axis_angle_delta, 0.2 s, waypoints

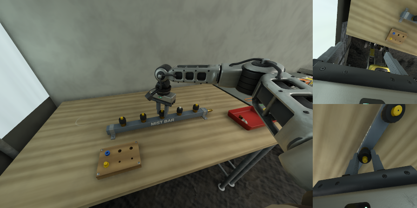R 507 -204 72, 0 0 -100, 80 60 0, 31. L 380 300 373, 0 0 -100, 0 -100 0, 110. Base. Head -20 34. Camera 123 -30 416, 77 -28 -57, -34 -94 0

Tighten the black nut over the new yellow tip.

right position: 0.1 0.0 0.0; rotation: 0.00 0.00 -1.00 7.6; gripper: 2.1
base: 0.0 0.0 0.0
